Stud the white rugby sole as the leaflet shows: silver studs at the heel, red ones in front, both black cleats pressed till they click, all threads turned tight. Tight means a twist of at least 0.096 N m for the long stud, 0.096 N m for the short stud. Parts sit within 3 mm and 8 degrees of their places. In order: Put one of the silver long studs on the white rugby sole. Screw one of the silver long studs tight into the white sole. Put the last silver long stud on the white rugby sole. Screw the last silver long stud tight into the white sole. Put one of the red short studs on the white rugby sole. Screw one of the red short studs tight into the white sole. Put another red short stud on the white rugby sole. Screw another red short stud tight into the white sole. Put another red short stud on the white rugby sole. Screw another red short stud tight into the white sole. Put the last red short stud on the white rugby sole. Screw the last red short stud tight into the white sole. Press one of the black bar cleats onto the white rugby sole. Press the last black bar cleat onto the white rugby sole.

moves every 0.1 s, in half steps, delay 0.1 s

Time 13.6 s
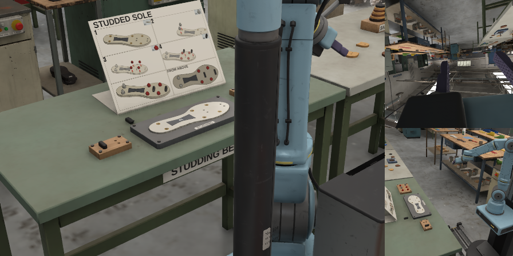C527 R584606540573560532453510588072e537542449

hold
B500498500
B500492500
B500483500
B500474500
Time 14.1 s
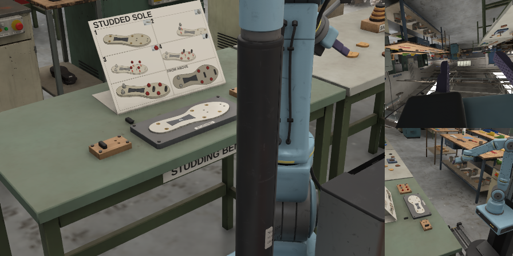C527 R587606542573560533453510588072e539542451

B499466500
B499459500
B500453500
B500447500
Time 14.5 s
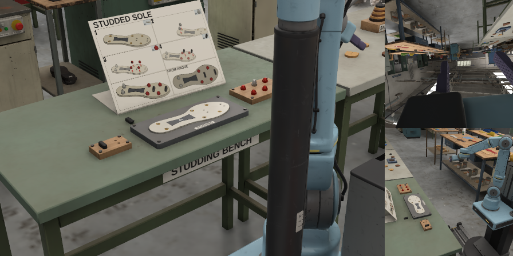C527 R601606553573560533453510588072e553542462

B499442500
B499439500
B500436500
B500433500
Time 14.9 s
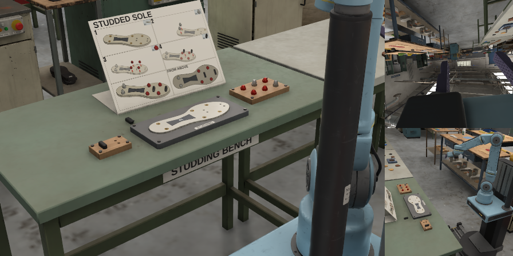C527 R622606569573560533453510588072e574542478

B499433500
B499434500
B500435500
B499437500
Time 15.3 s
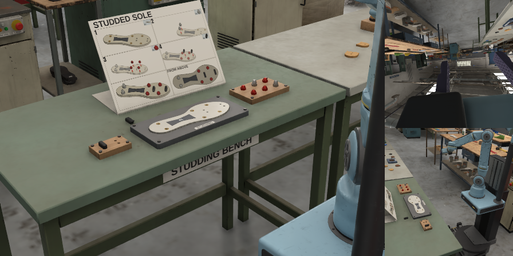C527 R645606587573560533453510588072e598542496

B499442500
B500446500
B500452500
B499458500
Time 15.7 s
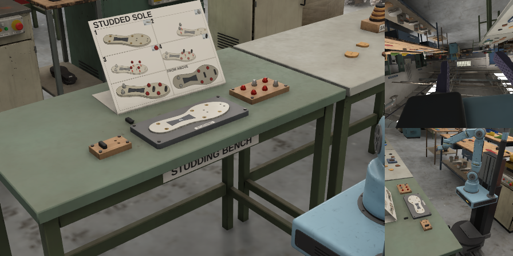C527 R662606601573560532453510588072e613542508

B499465500
B500472500
B500480500
B500489500
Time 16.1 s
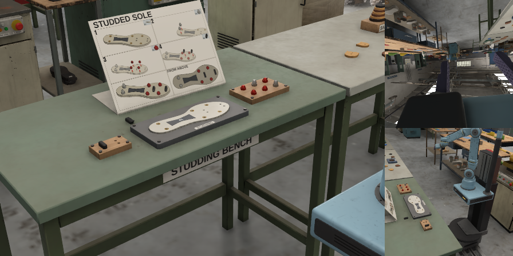C527 R675606610573560532453510588072e627542519

hold
hold
hold
hold
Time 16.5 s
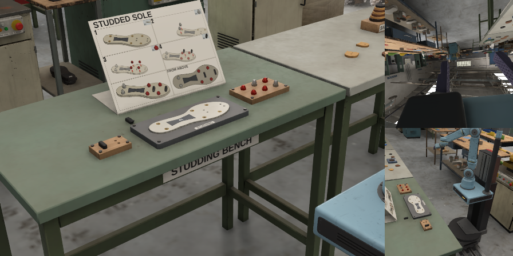C527 R675606610573560533453510588072e628542519

hold
R488500505499500506495
R475502515499502514491
R458504524499504526500
R439510532498504538495
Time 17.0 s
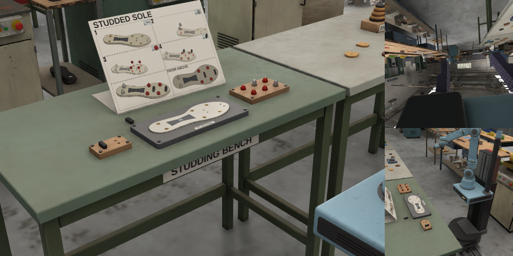C527 R671606612569565531453507588063e628542521

R420516544497506551500
R405520554498508559496
R397528557500512560500
R395532557502516560495
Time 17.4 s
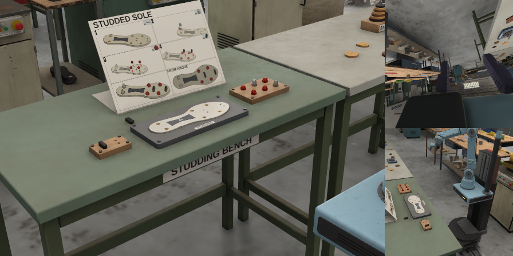C527 R653610623540587528459490591054e628543531

R393536559504516556500
R395540559505518550495
R397542557506520542500
R397544555505520532496
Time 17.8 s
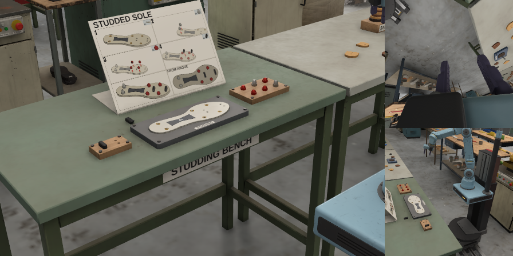C527 R630618635507596527478475594044e628546545

R399548554506522523500
R399552554506522520495
R401554554506522518500
R401558554504524516496
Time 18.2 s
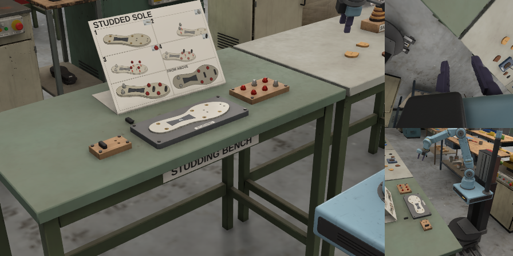C527 R611627646496595531496469595034e624549555

R403562552503524514500
R405566552501522512495
R410568549495524509500
R412574549488524503500
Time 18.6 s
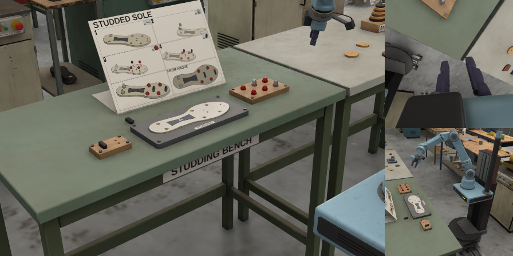C527 R587642659491594533518469593025e611560574

R418578544480522498500
R430578539471520495500
R447570529469516495500
R460562522469512495500
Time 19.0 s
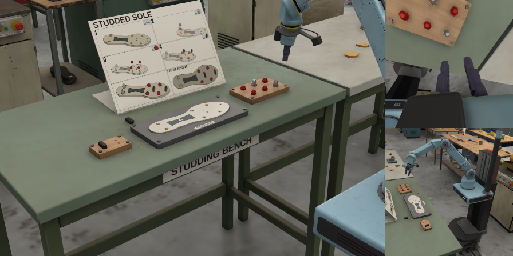C527 R571656667496598519532483593025e600574588

R475546515476508496500
R485532508484504498500
R494514503494502499500
hold
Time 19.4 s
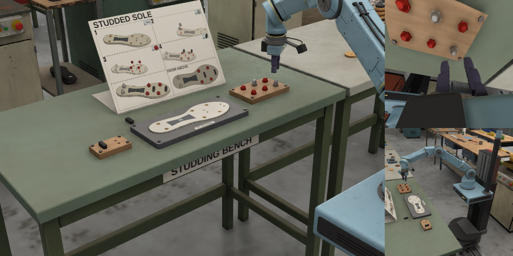C527 R565667671500600501538499593025e594590599

R500500500
hold
R500502500
R506510497
R511520493
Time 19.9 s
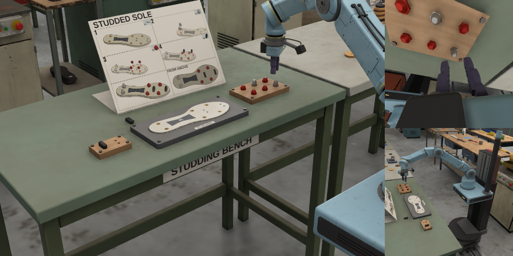C527 R565668671500600500538500592025e593591599

R508528495500500502500
R502532500
R500536500
R502532500
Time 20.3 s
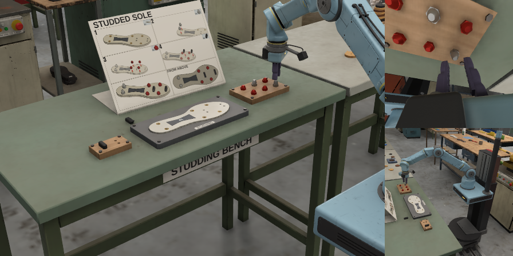C527 R566673670499600500538500592025e594591600

R502524504
R503518506
R501510506
hold
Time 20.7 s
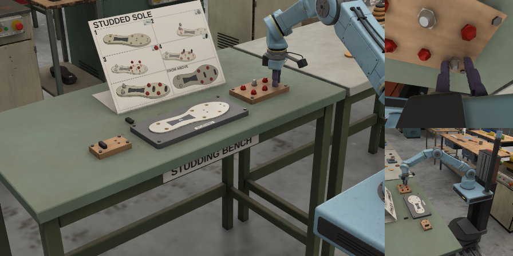C527 R567680671500600500538500592025e594595602

hold
R502500500500500500475
hold
hold
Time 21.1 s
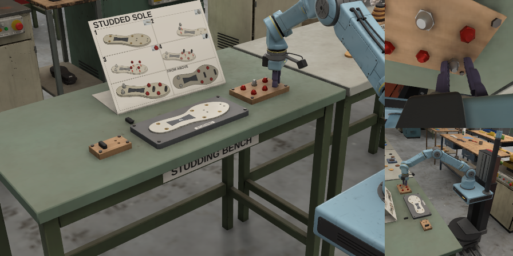C527 R567680671500600500538500592021e594595602

hold
hold
hold
hold
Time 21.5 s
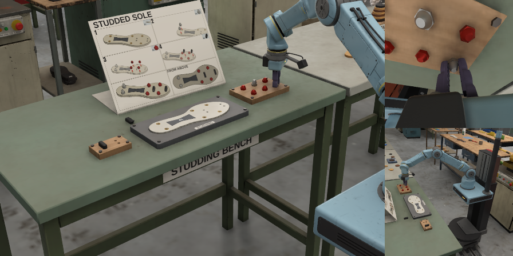C527 R567680671499600500538500592016e594595602

hold
R500488500
R498472498
R487456489500496500500
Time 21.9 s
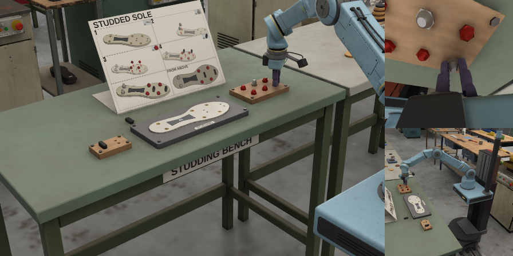C527 R567677671499600500538500592016e594593601

R472448479500492500500
R446452459500484498500
R424462443498474498500
R411478435500464500500
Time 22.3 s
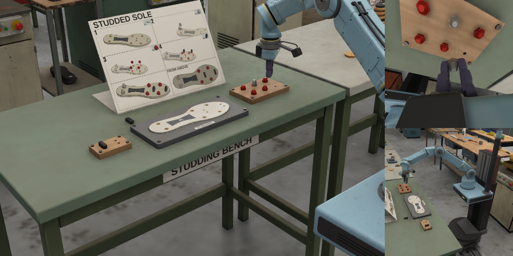C527 R558668665500600500529500596016e592588596

R409490431500458500500
R406498427500452500500
R406500429500450500500
R407498431500450500500
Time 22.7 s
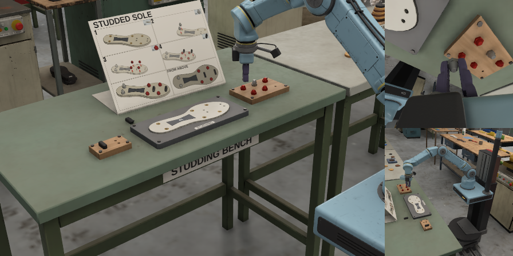C527 R535665647500600500491500600016e582584587

R406500429498450500500
R406500429498450500500
R407500431500450502500
R405500431500450502500
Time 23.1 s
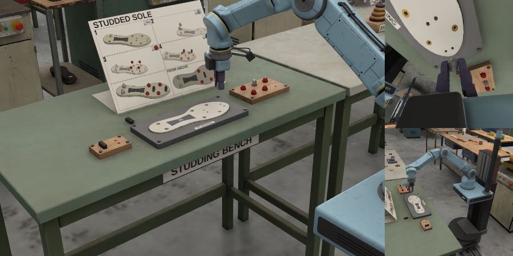C527 R517665634500600500458500591016e575585583

R405500433500450500500
R405500431500448500500
R407502431500450500500
R409508435500454500500
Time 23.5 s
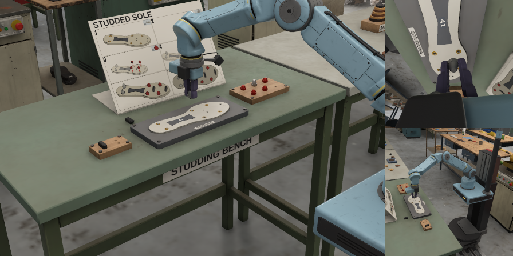C527 R493665617500600500424500564016e561593576

R414516440500456500500
R429526451500462502500
R446532463500470502500
R470530481500480500500
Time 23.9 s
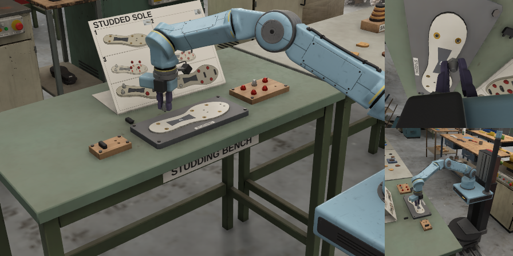C527 R477670606500600500408500540016e550604572

R487528491500488500500
R498516498
R500504500
R500500500500500500500
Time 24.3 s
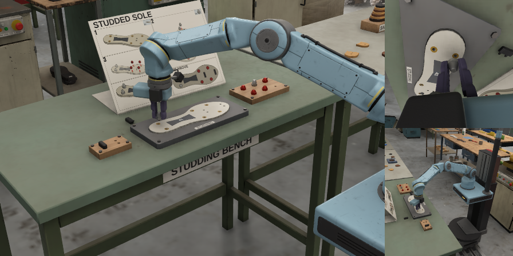C527 R476674605500600500406500535016e549607571

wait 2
R496502502
R494506505
R494510505
R496510502
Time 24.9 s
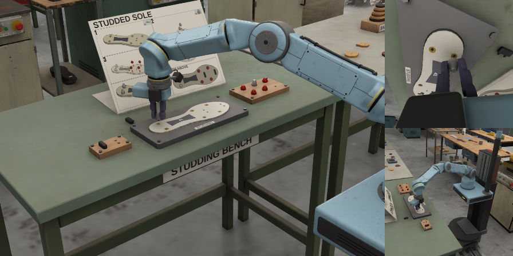C527 R475675605500600500406500535016e548609571

R498510500
R500508500
R500508500
R500508500
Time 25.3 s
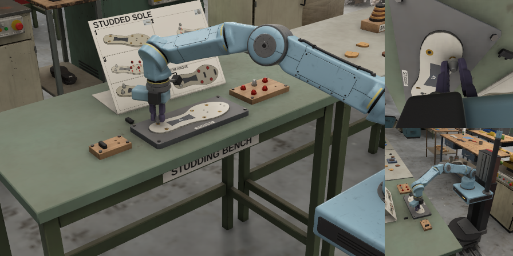C527 R475677606500600500406500535016e547610572

hold
R500502500
hold
hold
R500502496500538500500
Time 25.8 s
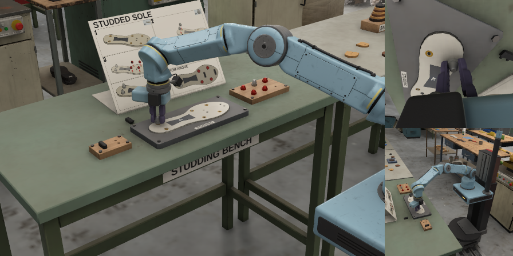C527 R475678606500600500406500535016e547611572

R497502494500578500500
R497502494500594500500
R495502494500598500500
R494502497500602500500
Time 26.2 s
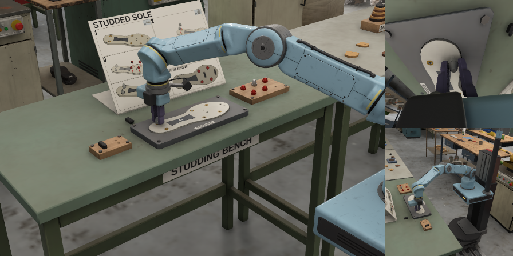C527 R474678605500600500439500580016e546610570

R494502497500604500500
R492502499500604500500
R492502501500606500500
R492502503500606500500
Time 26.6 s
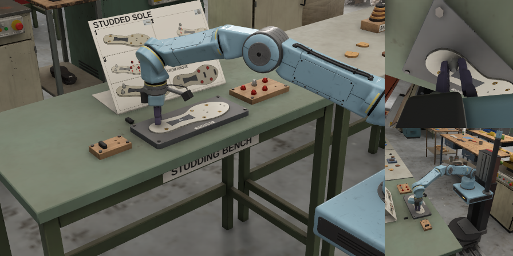C527 R472678604500600500525500597016e543612566

R494502503500604500500
R494502505500606500500
R495502507500606500500
R495502507500604500500
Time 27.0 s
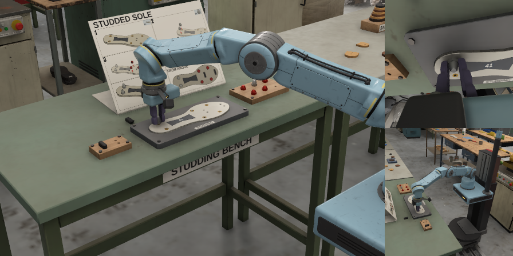C527 R471678605500600500582500558016e541614565

R497502506500606500500
R499502506500604500500
R501502508500604500500
R501502508500606500500
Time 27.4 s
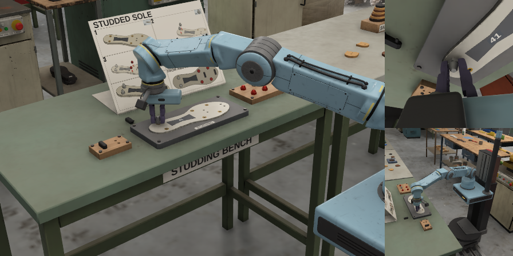C527 R471678606500600500596500472016e540618563

R503502508500606500500
R505502506500604500500
R505502506500602500500
R504502504500590500500
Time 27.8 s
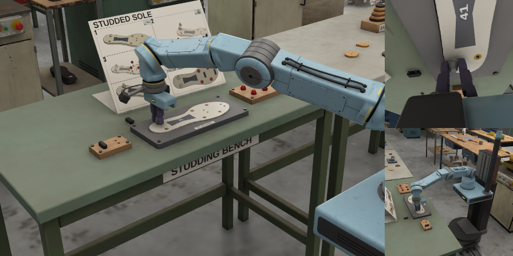C527 R471678608500600500555500416016e539619563

R504502502502568500500
R502502502500534500500
R500502500500510500500
hold
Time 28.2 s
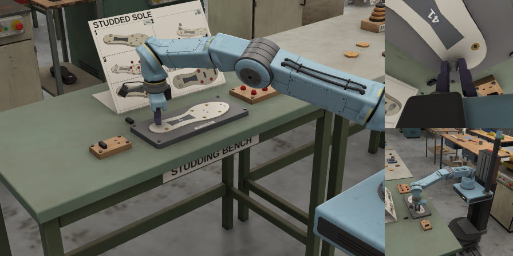C527 R472678608500600500517500401016e539618561

R500502500
R500502500500498500510
hold
hold
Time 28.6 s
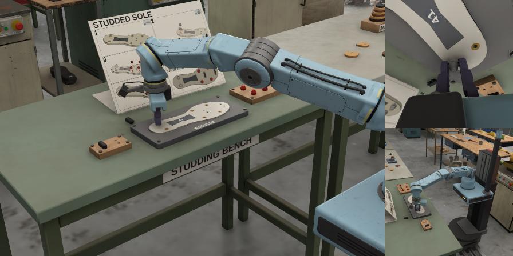C527 R472678608500600500517500401026e539618561

hold
R498498502500492500500
R497496506500474500500
R497496506500452500500
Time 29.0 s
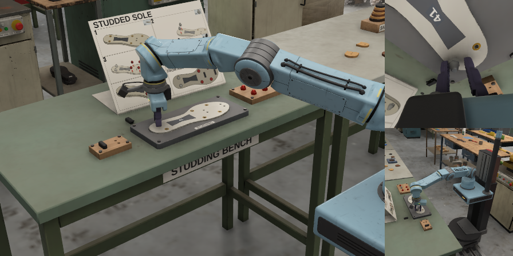C527 R472678608500600500522500402026e539619562

R494498501500424500500
R491500495500406500500
R491502493500400500500
R493500493500400500500
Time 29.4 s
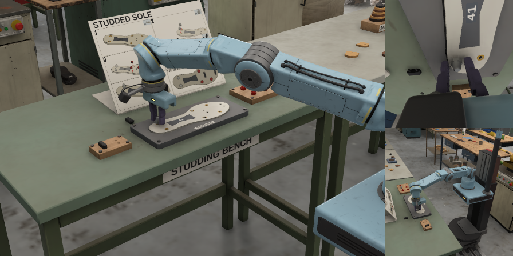C527 R470678608500600500573500432026e539621564

R495500490500396500500
R497500488500394500500
R501498488502394500500
R503498490500396500500
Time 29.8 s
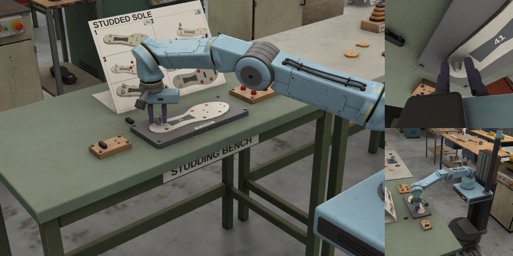C527 R470678606500600500599500515026e540619564

R505500489500396500500
R507502491500394500500
R509500491500392500500
R510500495502394500500
